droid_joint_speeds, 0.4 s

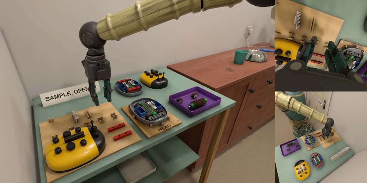R joints 133 19 40 84 -43 -69 50, 834 -106 907, 0 0 -100, -22 -98 0, 37. Torso joints 410. Camera 336 172 1244, 63 -60 -49, -69 -72 -1

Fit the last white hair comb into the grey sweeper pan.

[-0.25, -0.33, 0.13, -0.52, 0.08, -0.15, -0.04, 0.58, -0.002]
